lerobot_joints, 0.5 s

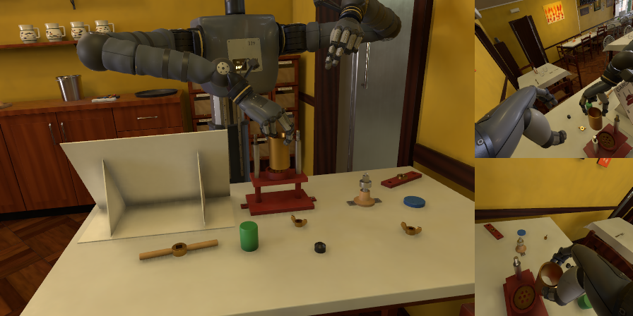R joints 91 51 -105 122 -119 39 -114, 461 -63 231, -16 33 -93, 90 44 0, 48, tips 16 16 124, 23 79 125, 6 78 125, -10 42 56, -22 42 51. L joints 95 63 -79 127 84 -50 46, 464 99 412, 2 -40 -91, -85 48 -23, 55, tips 15 -12 124, 24 -82 125, 6 -82 125, -10 -40 66, -21 -39 59. Torso joints 739. Camera 1201 -457 465, -89 33 -33, 37 93 -6
{"right_j1.pos": 90.6, "right_j2.pos": 50.6, "right_j3.pos": -105.2, "right_j4.pos": 122.3, "right_j5.pos": -119.5, "right_j6.pos": 39.2, "right_j7.pos": -113.8, "right_grip.pos": 50, "right_thumb_x.pos": 15.9, "right_thumb_y.pos": 15.5, "right_thumb_z.pos": 124.4, "right_index_x.pos": 23.2, "right_index_y.pos": 79.1, "right_index_z.pos": 125.4, "right_middle_x.pos": 5.8, "right_middle_y.pos": 78.5, "right_middle_z.pos": 125.4, "right_ring_x.pos": -10.3, "right_ring_y.pos": 41.8, "right_ring_z.pos": 56.1, "right_little_x.pos": -21.8, "right_little_y.pos": 41.7, "right_little_z.pos": 51.3, "left_j1.pos": 95.1, "left_j2.pos": 62.6, "left_j3.pos": -78.7, "left_j4.pos": 127.3, "left_j5.pos": 83.9, "left_j6.pos": -50.1, "left_j7.pos": 46.4, "left_grip.pos": 57, "left_thumb_x.pos": 15.0, "left_thumb_y.pos": -11.9, "left_thumb_z.pos": 124.5, "left_index_x.pos": 23.9, "left_index_y.pos": -81.8, "left_index_z.pos": 125.2, "left_middle_x.pos": 6.2, "left_middle_y.pos": -82.0, "left_middle_z.pos": 125.3, "left_ring_x.pos": -10.1, "left_ring_y.pos": -40.0, "left_ring_z.pos": 66.3, "left_little_x.pos": -21.1, "left_little_y.pos": -39.2, "left_little_z.pos": 59.4, "t1.pos": 739.2}

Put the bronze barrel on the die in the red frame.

{"right_j1.pos": 85.8, "right_j2.pos": 48.8, "right_j3.pos": -105.0, "right_j4.pos": 129.7, "right_j5.pos": -130.8, "right_j6.pos": 42.7, "right_j7.pos": -104.8, "right_grip.pos": 35, "right_thumb_x.pos": 19.3, "right_thumb_y.pos": 46.8, "right_thumb_z.pos": 116.3, "right_index_x.pos": 21.5, "right_index_y.pos": 62.8, "right_index_z.pos": 122.4, "right_middle_x.pos": 6.0, "right_middle_y.pos": 62.5, "right_middle_z.pos": 121.2, "right_ring_x.pos": -10.2, "right_ring_y.pos": 43.3, "right_ring_z.pos": 55.3, "right_little_x.pos": -21.4, "right_little_y.pos": 41.6, "right_little_z.pos": 51.2, "left_j1.pos": 91.7, "left_j2.pos": 77.2, "left_j3.pos": -75.0, "left_j4.pos": 122.0, "left_j5.pos": 90.3, "left_j6.pos": -43.5, "left_j7.pos": 40.1, "left_grip.pos": 58, "left_thumb_x.pos": 15.1, "left_thumb_y.pos": -12.2, "left_thumb_z.pos": 124.5, "left_index_x.pos": 23.6, "left_index_y.pos": -82.4, "left_index_z.pos": 125.1, "left_middle_x.pos": 6.2, "left_middle_y.pos": -81.4, "left_middle_z.pos": 125.2, "left_ring_x.pos": -10.1, "left_ring_y.pos": -40.1, "left_ring_z.pos": 66.5, "left_little_x.pos": -21.0, "left_little_y.pos": -38.8, "left_little_z.pos": 59.3, "t1.pos": 740.0}
